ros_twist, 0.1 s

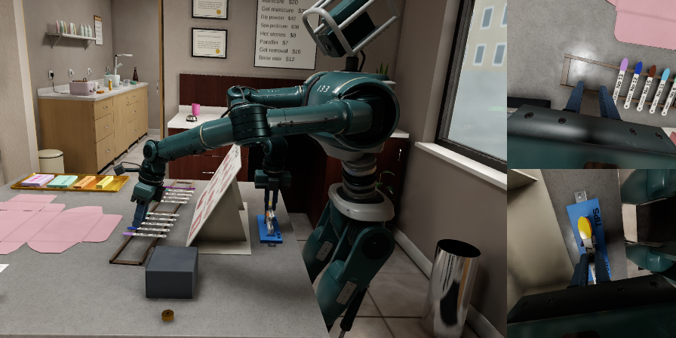R 245 3 84, 0 -11 -99, -100 -1 1, 12. L 628 173 98, 27 -3 -96, -10 -100 0, 28. Base. Camera 375 1177 547, -6 -96 -28, -100 4 5

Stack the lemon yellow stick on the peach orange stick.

right_twist: {linear: {x: 0.002, y: 0.000, z: -0.041}, angular: {x: 0.00, y: 0.00, z: 0.00}}
right_gripper: {position: 0.000}
left_twist: {linear: {x: 0.000, y: 0.000, z: 0.000}, angular: {x: 0.00, y: 0.00, z: 0.00}}
left_gripper: {position: 0.028}
cmd_vel: {linear: {x: 0.000, y: 0.000}, angular: {z: 0.00}}
